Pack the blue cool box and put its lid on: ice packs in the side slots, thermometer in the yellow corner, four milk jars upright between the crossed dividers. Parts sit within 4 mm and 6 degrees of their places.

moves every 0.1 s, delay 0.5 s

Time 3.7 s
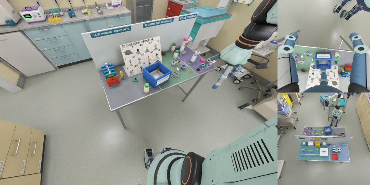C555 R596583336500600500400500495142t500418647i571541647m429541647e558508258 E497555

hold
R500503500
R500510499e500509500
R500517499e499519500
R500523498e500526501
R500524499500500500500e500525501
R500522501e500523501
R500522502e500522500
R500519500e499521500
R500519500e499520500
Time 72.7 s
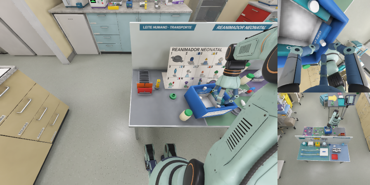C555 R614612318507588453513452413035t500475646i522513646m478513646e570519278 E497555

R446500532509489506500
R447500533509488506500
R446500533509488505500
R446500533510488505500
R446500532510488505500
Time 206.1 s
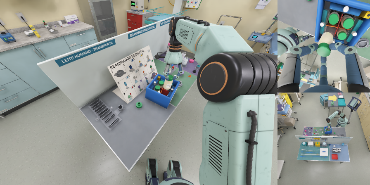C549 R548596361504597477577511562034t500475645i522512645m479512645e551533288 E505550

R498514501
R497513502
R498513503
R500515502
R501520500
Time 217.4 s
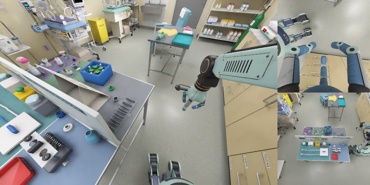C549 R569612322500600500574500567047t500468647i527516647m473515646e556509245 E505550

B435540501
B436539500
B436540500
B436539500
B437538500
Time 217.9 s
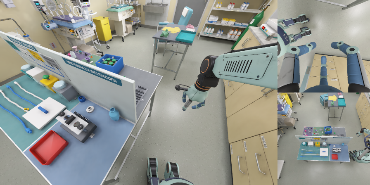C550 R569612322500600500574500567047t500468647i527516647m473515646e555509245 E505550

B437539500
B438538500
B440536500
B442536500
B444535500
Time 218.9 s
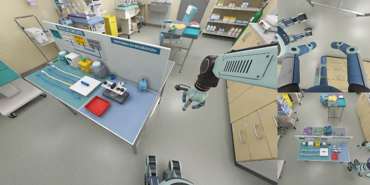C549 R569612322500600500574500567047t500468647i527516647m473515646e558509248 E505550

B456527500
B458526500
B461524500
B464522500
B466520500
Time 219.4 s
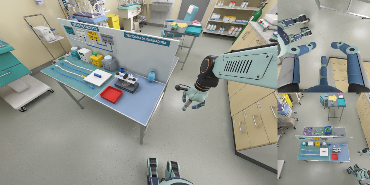C549 R569612322500600500574499567047t500468647i527516647m473515646e556509245 E505550

B469519500
B473517500
B476515500
B479512500
B483510500
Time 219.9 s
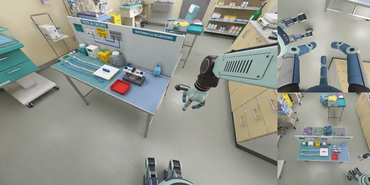C549 R569612322500600500574500567047t500468647i527516647m473515646e556509245 E505550

B486508500
B490507500
B493505500
hold
hold
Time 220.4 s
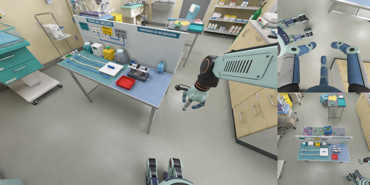C549 R569612322500600500574499567047t500468647i527516647m473515646e556509246 E505550

hold
hold
hold
hold
B502502500
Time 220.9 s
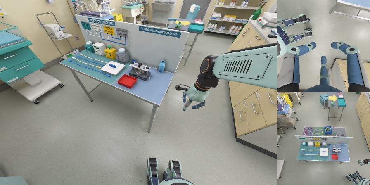C549 R569612322500600500574499567047t500468647i527516647m473515646e556509245 E505550

B504505501
B507509501
B510513501
B513516502
B515519502
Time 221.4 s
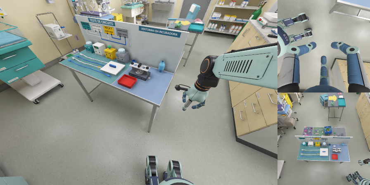C549 R569612322500600500574500567047t500468647i527516647m473515646e555509245 E505550

B517522503
B519525503
B521528503
B524530503
B525532504
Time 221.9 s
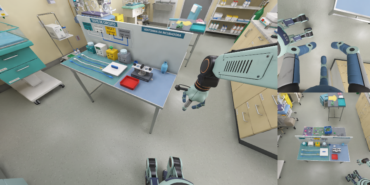C549 R569612322500600500574500567047t500468647i527516647m473515646e555509245 E505550

B527534504
B528536504
B529537504
B529538504
B531539505
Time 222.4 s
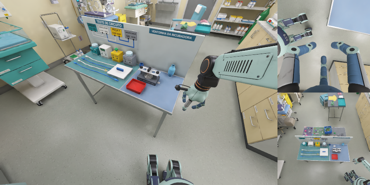C549 R569612322500600500574500567047t500468647i527516647m473515646e555509245 E505550

B531540505
B531539505
B531539504
B530538504
B529538504
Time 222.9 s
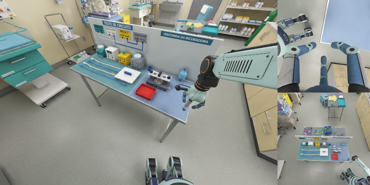C549 R569612322500600500574499567047t500468647i527516647m473515646e555509245 E505550

B528536504
B527535504
B525533504
B524531504
B523528503
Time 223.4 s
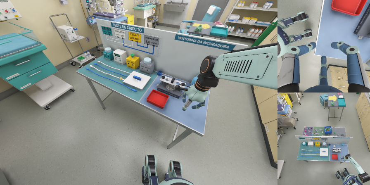C550 R569612322500600500574500567047t500468647i527516647m473515646e556509244 E505550

B520525503
B518523503
B515520502
B513517502
B511513502
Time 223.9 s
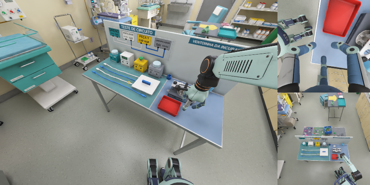C549 R569612322501600500574499567047t500468647i527516647m473515646e556509245 E505550

B508510501
B505506500
hold
hold
hold
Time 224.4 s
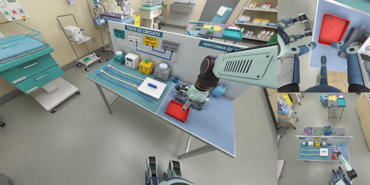C549 R569612322501600500574499567047t500468647i527516647m473515646e556509245 E505550

hold
hold
R493499513500498500500
R485498528500497500500
R478499544500495500500
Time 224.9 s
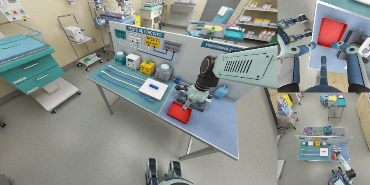C549 R569612322500600500574500567047t500468647i527516647m473515646e555509245 E505550

R472499554500494500500
R469499559500493500500
R469500560500493501500
R468500561501493501500
R469501560501493500500
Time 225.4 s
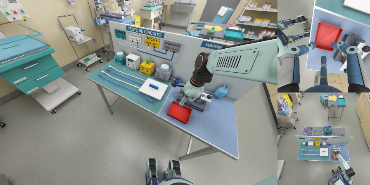C549 R565611330501600500572500569047t500468647i527516647m473515646e556510249 E505550

R469505561501492500500
R470512557501493501500
R474526550501494501500
R480537540501494500500
R487538527501496500500
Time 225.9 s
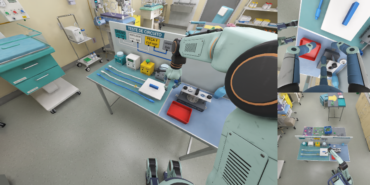C549 R546611365501600499561500579047t500468647i527516647m473515646e552527281 E505550

R493530515501498501500
R497517507501499501500
hold
hold
hold
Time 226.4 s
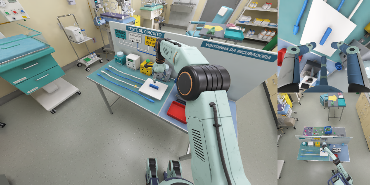C549 R533625388501600499552501585047t500468647i527516647m473515646e545552303 E505550

hold
R501513497
R501526495500499500500
R500528496
R500524498
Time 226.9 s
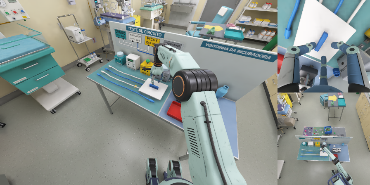C549 R532629390500600500552500586047t500468647i527516647m473515646e545555305 E505550

R500515499
hold
hold
Rt500506500i495497500m504498501
R500500501t500512500i489494500m510495501
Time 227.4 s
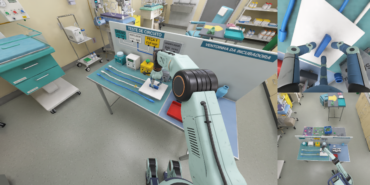C549 R532640389500600500551500586047t500468647i527516647m473515646e545556305 E505550

Rt500512500i489494500m510494500
Rt500509500i492495500m509495500
Rt500505498i494496497m507496497
Rt500511494i487491491m514492491
Rt500517490i479487485m520487486
Rt500518490i482487488m516488489
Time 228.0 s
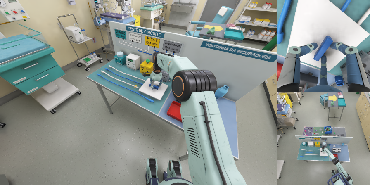C549 R532642389500600500551500586033t500477647i521512647m478512647e545556305 E505550

Rt500520490i488487492m511487493
Ri493487495m508487494
Rm507486494
Ri494486493
hold
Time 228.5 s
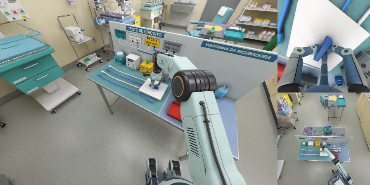C549 R532642389500600500551500586013t500481646i508509642m492509642e545556305 E505550

R500497500t500520490i495485493m506485493
R500487499
R501474498501501499500i496485494m505485493
R504460495501508499500
R508449492501516500500t500521489i497485495m504485494
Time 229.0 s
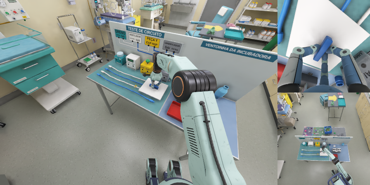C549 R532642389500600500551500586012t500480646i507508643m492508643e545556305 E505550

R513443486501524501500t500520490i488489490m513490490
R518443481501529501500
R522449476500532500500
R525457473501535500500
R530469469501537501500i489488491m511488491
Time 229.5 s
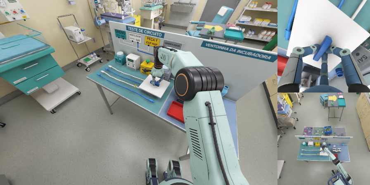C549 R534626387500600501560499580012t500479646i507508643m492508643e546548301 E505550

R534478465501538501500
R536484463501538501500
R535486463502538501500
R535487464502538502500
R535487464501537502500
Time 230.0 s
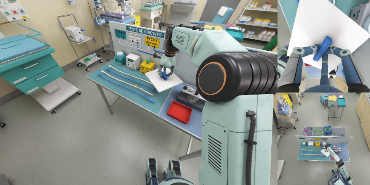C549 R547601374500600504595499530012t500480646i506508642m494508642e552530285 E505550

R534487465501536502500
R531487468501534502500
R524490475500526501500
R517493483500518501500i490487491m510488492
R509497491500509500500
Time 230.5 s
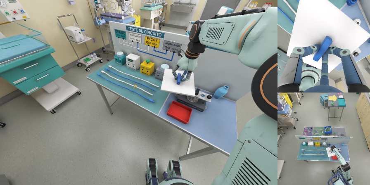C549 R567593354500600507591503459012t500480646i506508642m494508642e558516264 E505550

hold
hold
R499499501
hold
B498498500
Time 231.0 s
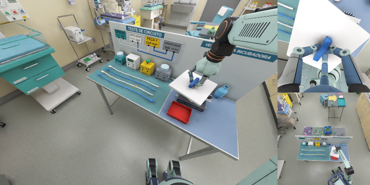C549 R578588342501600508566506425011t500480646i506508642m494508642e558512253 E505550

R500500500 B496495499
Ri490486491m509487492 B493491499
B491488499
B488485498
B485481498
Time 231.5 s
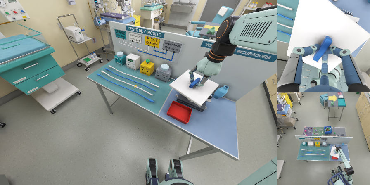C550 R578588342501600508566505425011t500480646i506508642m494508642e558512253 E505550

B482478498
B480475497
B478473496
R500499500500501500500 B477471496
B475469497
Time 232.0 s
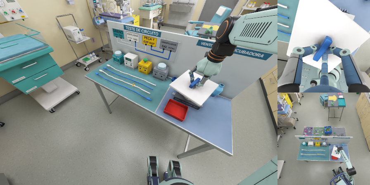C550 R578588342501600508566505425011t500480646i506508642m493508642e558512253 E505550

B473467497
B472465496
Ri491486491m508486492 B471463495
B470462495
B469462496
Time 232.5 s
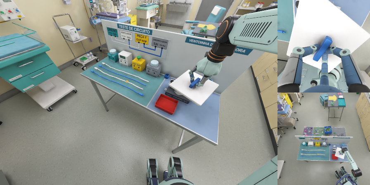C549 R578588342501600508566505425011t500480646i506508642m493508642e558512253 E505550

B469461496
B469461495
B469462495
B469462496
B470463496
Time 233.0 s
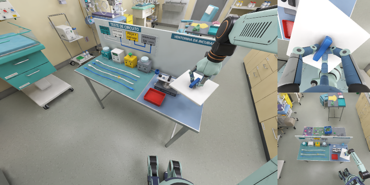C549 R578588342501600508566505425011t500480646i506508642m493508642e558512253 E505550

B470463496
Rt500521489i492485491 B472465496
B474467496
B476469496
B477471496
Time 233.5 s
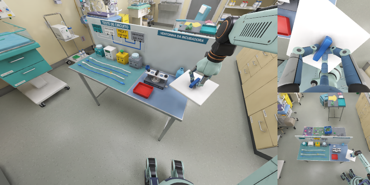C549 R578588342501600508566505425011t500480646i506508642m493508642e558512254 E505550

B479474497
B481477498
B483480498
B486483498
Ri492485492m507486493 B489486498
